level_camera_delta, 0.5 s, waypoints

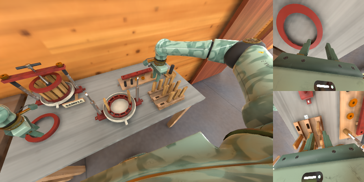R 133 433 458, 0 100 0, -41 0 91, 28. L -539 527 140, 0 100 -1, 81 0 -58, 50. Base. Camera 1389, 0 78 62, 100 0 0

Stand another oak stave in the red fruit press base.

R501502501500500500500 L500500500 B500500500
